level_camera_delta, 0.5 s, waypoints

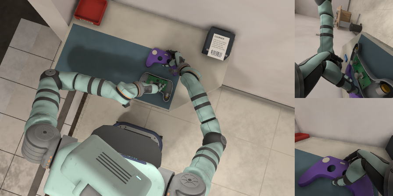R 102 1193 391, -67 72 20, 30 2 95, 40, tips 13 5 105, 14 76 107, 5 38 54. L 41 1133 252, 18 82 54, -98 12 15, 57, tips 13 8 104, 13 -87 105, 5 -37 63. Base. Camera 1204, 1 99 16, 100 -1 0

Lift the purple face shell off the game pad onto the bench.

R500502500499500500485t502540491i502464496m500500500 L509513498514518510499t499500501i500500500m500500501 B501500500
